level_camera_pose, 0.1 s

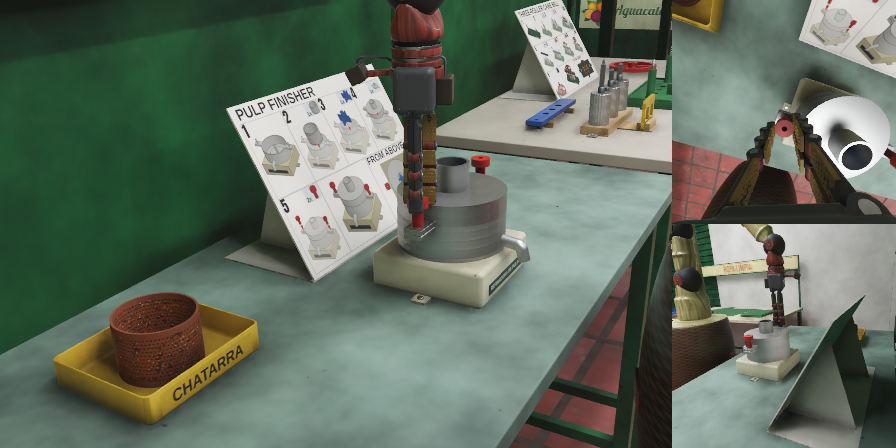R 96 340 953, 0 100 0, 23 0 97, 27. Base. Camera 510, -2 37 93, 100 5 0
R524585488500600500523500597027 B500500500

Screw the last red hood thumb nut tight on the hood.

R524585488500600501532499595039
